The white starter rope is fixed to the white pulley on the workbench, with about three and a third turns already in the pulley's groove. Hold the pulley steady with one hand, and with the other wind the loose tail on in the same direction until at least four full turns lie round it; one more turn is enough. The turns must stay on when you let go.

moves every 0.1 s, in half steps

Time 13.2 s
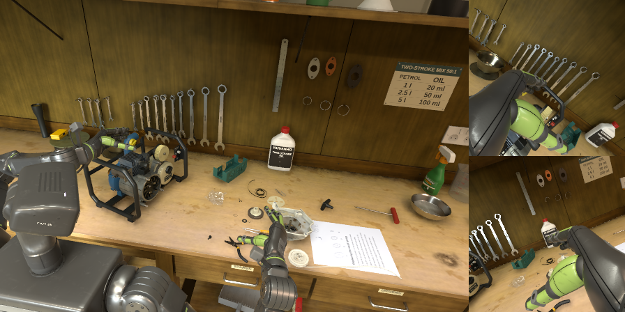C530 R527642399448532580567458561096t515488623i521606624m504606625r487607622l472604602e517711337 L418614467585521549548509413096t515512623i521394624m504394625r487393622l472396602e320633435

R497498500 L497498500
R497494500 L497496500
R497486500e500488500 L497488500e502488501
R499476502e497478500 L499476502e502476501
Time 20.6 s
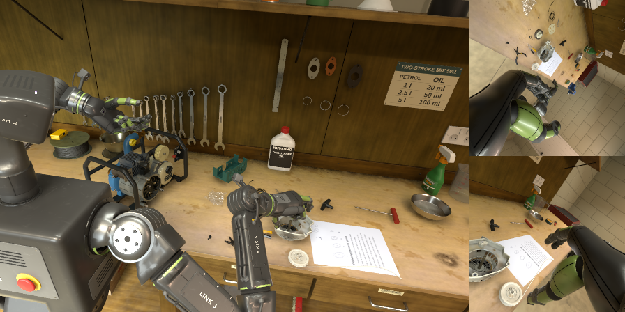C530 R556640406537590523584457532088t515495625i524598625m506599625r490540566l479539560e522647321 L445570426594473481468409472041t515481624i524425625m507425625r490460566l479461560e337608444

R529556508481506518500 L501484473469512491500
R529556508483502522500 L501482473469510491500
R528554507485500526500e513486510 L501482473469510491500
R528552504486500527500e514484511 L497482475469510491500
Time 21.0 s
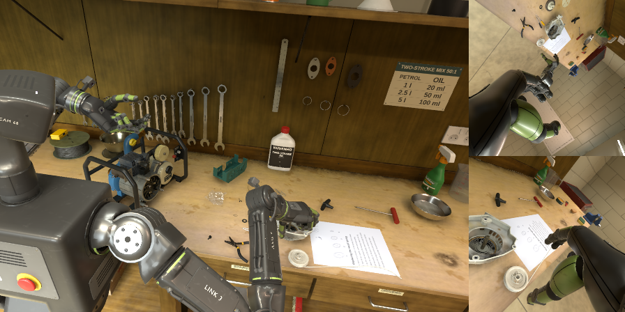C530 R562653407520597510591478535088t515495625i524598625m506599625r490540566l479539560e525644324 L445566420591462481461408497041t515481624i524425625m507425625r490460566l479461560e340611445

R528550504486500525500 L497480475469512491500
R522542504488500521500 L497478478468512493500
R518534504492500517500 L496478482468510493500
R514526501493500512500 L494478482468510493500
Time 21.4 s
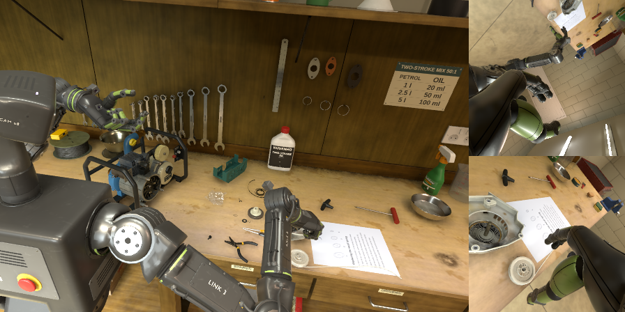C530 R566662408505600503593494536088t515495625i524598625m506599625r490540566l479539560e528641327 L445562417587453485457412520041t515481624i524425625m507425625r490460566l479461560e344615445

R508518499495500509500 L492478481468510493500
L494482485475508493500
R498498499 L496486489484506495500
L496492492
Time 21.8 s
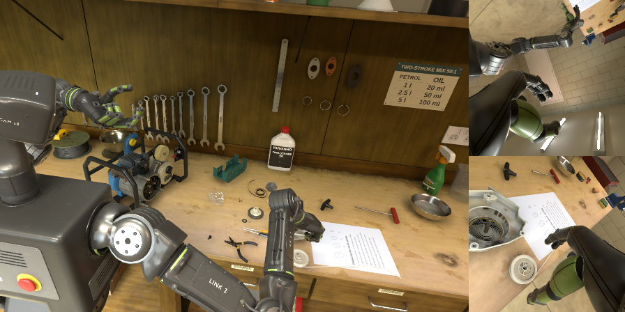C530 R567665408501600501593499536088t515495625i524598625m506599625r490540566l479539560e528641328 L445558414584447489455420540041t515481624i524425625m507425625r490460566l479461560e346618445

hold
L497498498500500500500
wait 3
R497496498 L495498496
R495494496
L495498496
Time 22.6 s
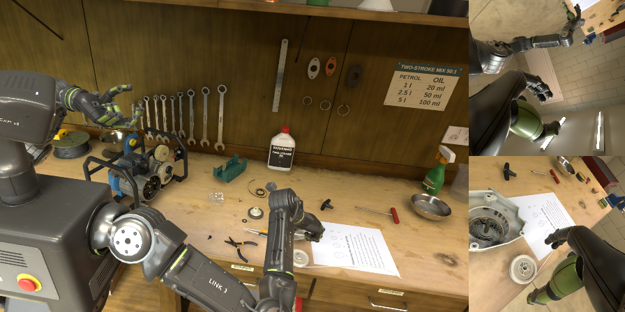C530 R567664408501600501593499536088t515495625i524598625m506599625r490540566l479539560e528641328 L444558414584447489455421540041t515481624i524425625m507425625r490460566l479461560e346618445

hold
hold
hold
R500512503t500498500i500502500m501502500
R502530504
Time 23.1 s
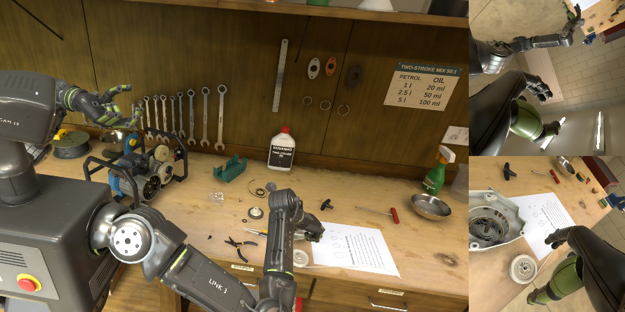C530 R567665408501600501593498536089t515494625i524599625m506599625r490540566l479539560e528641328 L444558414584447489455421540041t515481624i524425625m507425625r490460566l479461560e346617445

R505548506t500499500m500501500e497504498
R507560508500500500500
R504558505
R499548502
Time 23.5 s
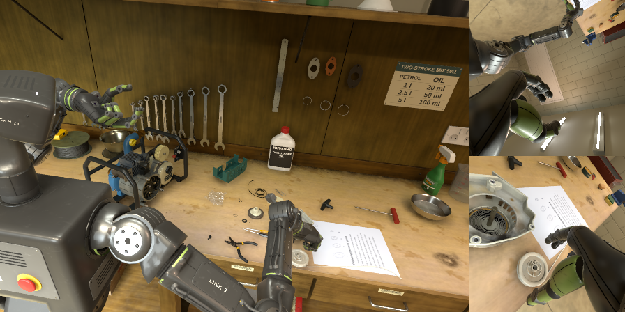C530 R569678410501600500593499536092t515493625i524600625m506600625r490540566l479539560e527643327 L444558414584447489455420540041t515481624i524425625m507425625r490460566l479461560e346617445

R498534499
R498522499
R498510499
hold
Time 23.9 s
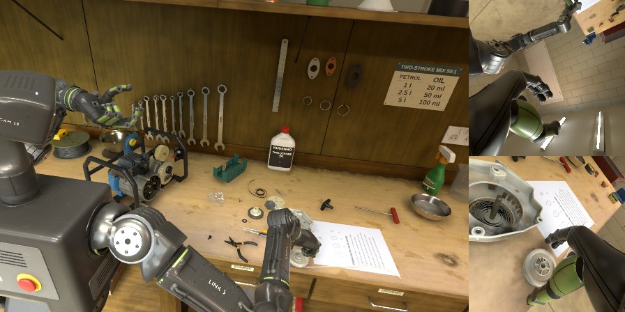C530 R569684410501600500593499536092t515493625i524600625m506600625r490540566l479539560e526645327 L444558414584447489455421540041t515481624i524425625m507425625r490460566l479461560e346617445

hold
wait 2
R497498498
R497500498
hold
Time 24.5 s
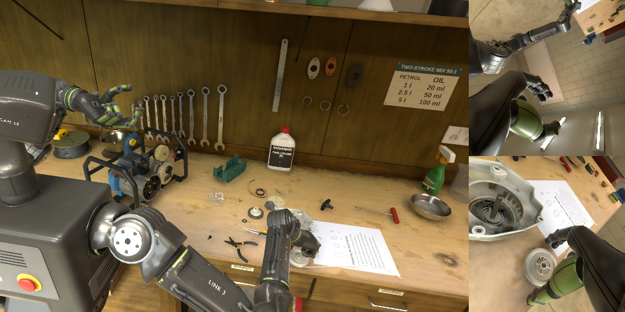C530 R569684410501600500593499536092t515493625i524600625m506600625r490540566l479539560e526645327 L444558414584447489455421540041t515481624i524425625m507425625r490460566l479461560e346617445

R498500499
hold
R498500499
hold
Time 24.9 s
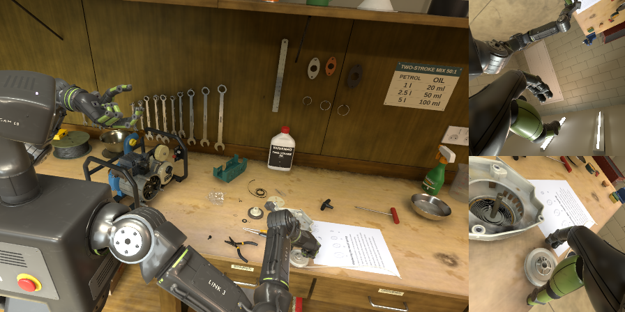C530 R569685410501600500593499536092t515493625i524600625m506600625r490540566l479539560e526645327 L444558414584447489455421540041t515481624i524425625m507425625r490460566l479461560e346617445

hold
R498498499
R497500498
R497500498
R498500499
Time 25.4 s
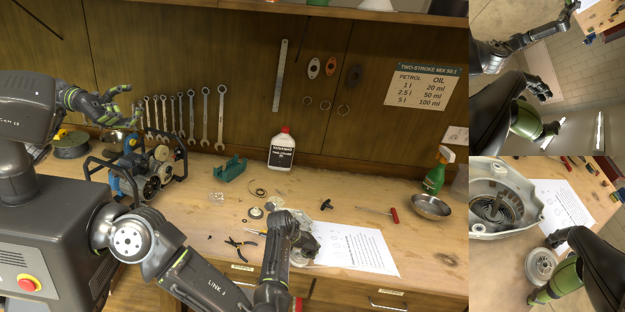C530 R569686410501600500593499536092t515493625i524600625m506600625r490540566l479539560e526646327 L444558414584447489455421540041t515481624i524425625m507425625r490460566l479461560e346617445

R498500499
hold
R498500499
hold
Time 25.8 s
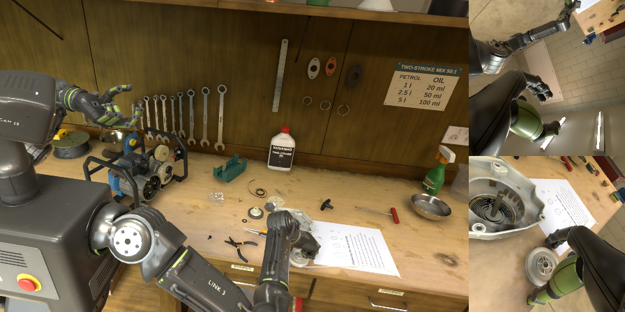C530 R569686410501600500593499536092t515493625i524600625m506600625r490540566l479539560e526646327 L444558414584447489455421540041t515481624i524425625m507425625r490460566l479461560e346617445

R497500498
R497500498
hold
R498496499
hold
R498498499
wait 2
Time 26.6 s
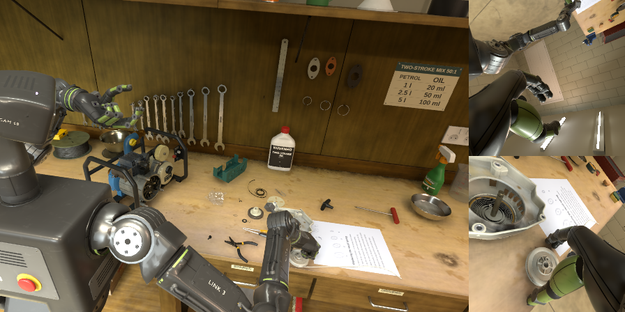C530 R569686410501600500593499536092t515493624i524600625m506600625r490540566l479539560e526646327 L444558414584447489455421540041t515481624i524425625m507425625r490460566l479461560e346617445

hold
R498496499t500512500i500488500m500488500
hold
Rt500510500i500489500m500488500
Rt500510500i500490500m500490500
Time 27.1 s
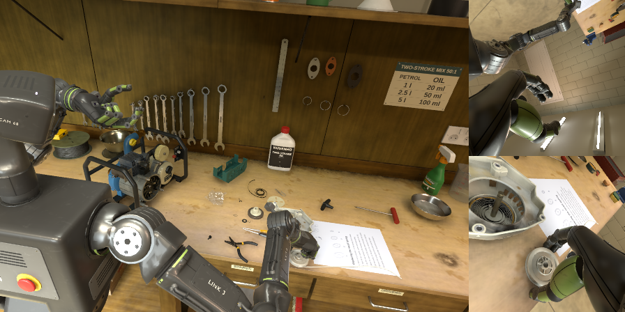C530 R569686410501600500593499536072t515502625i524589625m506589625r490540566l479539560e526646327 L444558414584447489455421540041t515481624i524425625m507425625r490460566l479461560e346617445

Rt500510500i500495500m500495500
R498498499i500495500m500495500
Rt500503500i499499500m500498500r500500499l500500499
Rt501511500i499494500m500493499r500500497l500500498
Rt501518499i499491499m500490498l501500497
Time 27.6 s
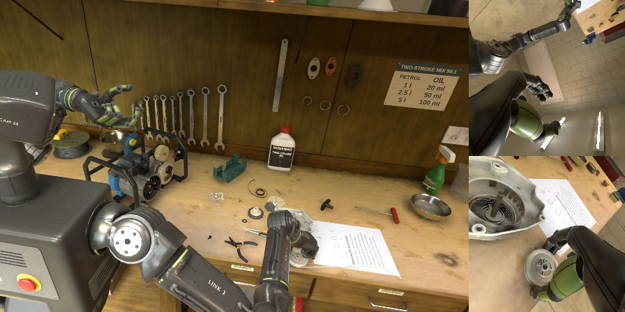C530 R569686410501600500593499536063t515506624i524584626m506584626r490540566l478539560e526646327 L444558414584447489455421540041t515481624i524425625m507425625r490460566l479461560e346617445

Rt501520499i499490499m500490498r500500497
Rt501521498m500490498r500500497l501501497
Ri499490499m500490498r500500497
Rr500500497l500500498
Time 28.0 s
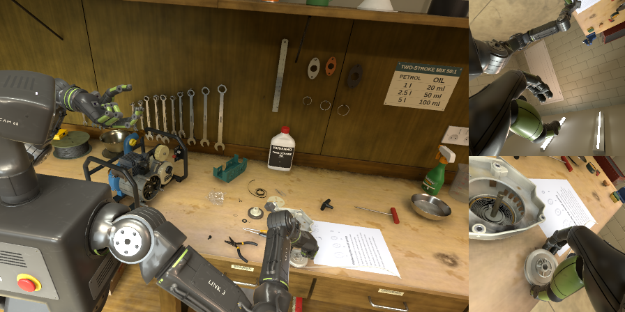C530 R569686410501600500593499536061t515506624i524582625m506583625r490540561l479540555e526646327 L444558414584447489455421540041t515481624i524425625m507425625r490460566l479461560e346617445

Rm500489498r500500497l500500498
hold
Rt501521498r500501497l500501498
hold
R497494498 L495494496493502499500
R496492499i499490499r499501499l500501499 L494488495484504498500
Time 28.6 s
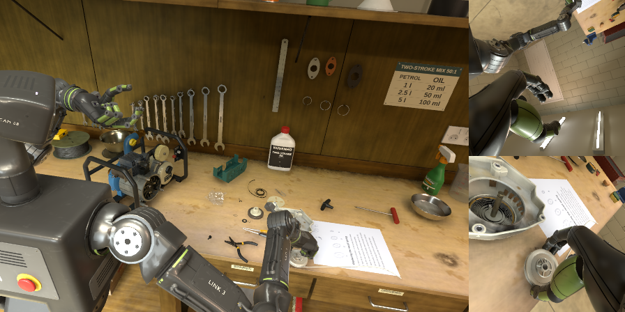C530 R569686410501600500593499536061t515506624i524582625m506583625r491541557l479541552e526646327 L444558414584447490455421541041t515481624i524425625m507425625r490460566l479461560e346618445

R496488499 L493482492475508496500
R494486498 L492478491469510494500
R494486498t501522498m500489498r500502499l500500499 L490476490467510494500e503506500
R494486498 L490476490467510494500e493494499
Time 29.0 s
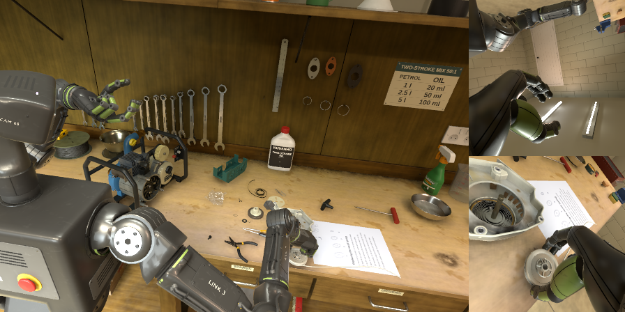C530 R568684410501600500593499536061t515506624i524582625m506583625r490542556l478542552e526645327 L443554413582442496455433559041t515481624i524425625m507425625r490460566l479461560e348620445

R493486499500500503500 L491474493467510497500e497494500
R493488499501500508500 L489474494467512497500e504506501
R494486498499502514500 L490476497467512494500
R492482497498502519500 L490476500467510494500
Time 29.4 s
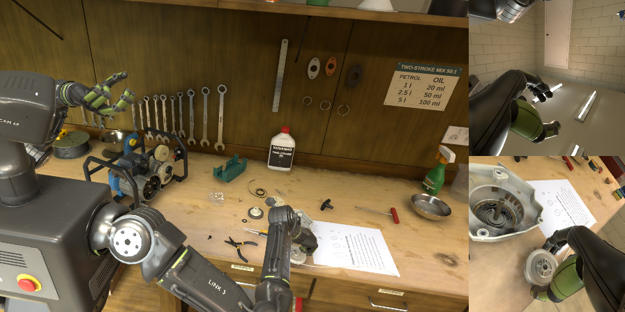C530 R567682410495600500593505535061t515506624i524582625m506583625r490543556l478541551e527645328 L442548412580440506460454579041t515481624i524425625m507425625r490460566l479461560e348620445

R490478497500500523500 L490476500465510496500
R487476497499500527500 L489476501465510496500
R488476499498500529500 L488476503467510497500e494500501
R488478499498500529500 L489478507467512497500e484490501
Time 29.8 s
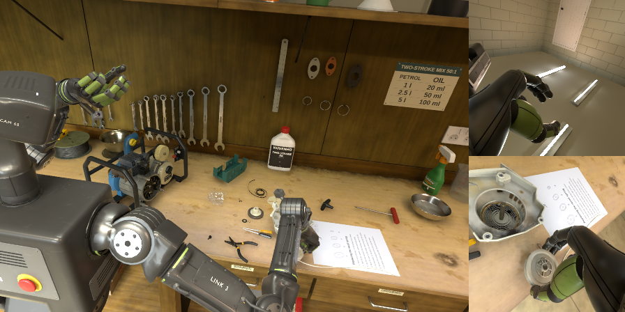C530 R564677410475597500591523535061t515506624i524582625m506583625r490543556l478541551e529642331 L440543414579441516466479591041t515481624i524425625m507425625r490460566l479461560e347621445

R490478497499500527500 L491480508467512497500e487492500
R490478497501500528500 L488480509467510497500e496496499
R490478497499500530500 L488480509466510499500
R490478497498502529500 L490480510466512499500
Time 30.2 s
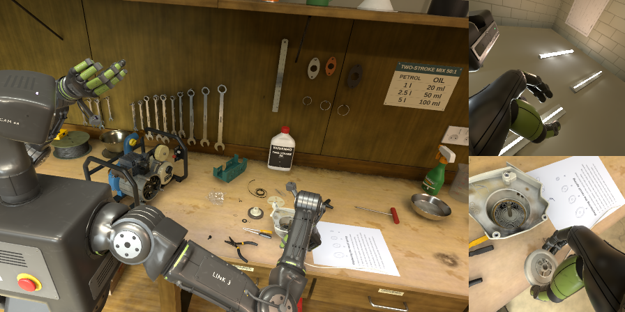C530 R561673410457590499584540536061t515506624i524582625m506583625r490543556l478541551e531639335 L438540416579444523473501596041t515481624i524425625m507425625r490460566l479461560e344619445

R488478499499502527500 L490482513467512497500
R488476499499500527500 L489484514467510497500
R485472496501500528500 L489484514467510497500
R482466496501502528500 L489484514467512497500
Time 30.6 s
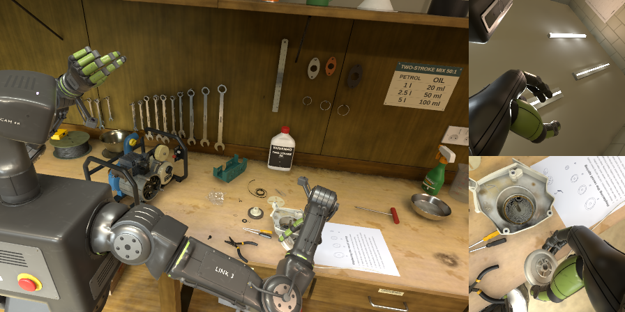C530 R558667410436577499572560535061t515506624i524582625m506583625r490543556l478541551e533636339 L437536421581450531482529594041t515481624i524425625m507425625r490460566l479461560e341617444

R482462496498504529500e514466508 L491486515466512499500
R482460496498504529500e516456505 L492488517467512500500
R481458498501504528500e513458503 L492488517467512500500
R481456498501504528500e510460503 L492490519466512499500
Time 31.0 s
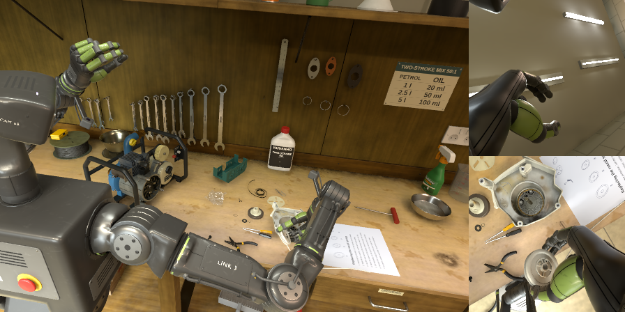C530 R554658410421561501558575533061t515506624i524582625m506583625r490543556l478541551e536628340 L436534425584458535491553584041t515481624i524425625m507425625r490460566l479461560e335612444

R481448498501506528500e509468507 L492492519466512499500
R481438498502508527500e508472506 L492492519467512500500
R478430498502508527500e506470502 L493494522467510500500
R478428498502510527500 L494496521466510499500
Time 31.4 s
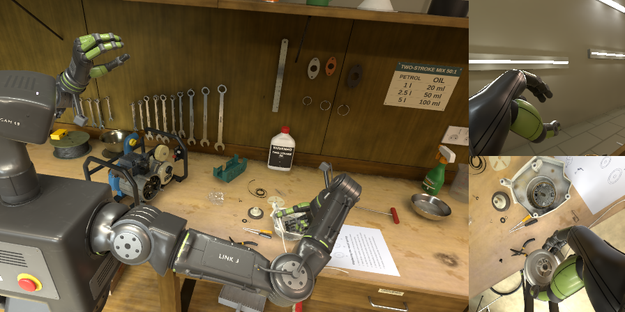C530 R550645410410543506542585531061t515506624i524582625m506583625r490543556l478541551e538622341 L435533430587467537499573568041t515481624i524425625m507425625r490460566l479461560e331608443

R477424500502510527500 L494498521466512499500
R474420500502506524500 L494498521467512500500
R472418501502504524500 L496500522467512500500
R470418502503504522500e503472502 L494500521467512500500
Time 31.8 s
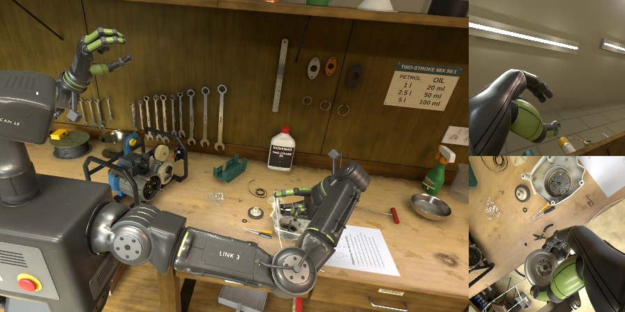C530 R544627411404525511527591531061t515506624i524582625m506583625r490543556l478541551e539619342 L435533435590476536505588547041t515481624i524425625m507425625r490460566l479461560e329606442

R462422506504502518500e504470501 L496504522467512500500
R452430513505498514500 L497504520467512500500
R441436520505496509500 L497506520466512499500e494492498
R435440525506494505500 L497506520467512500500
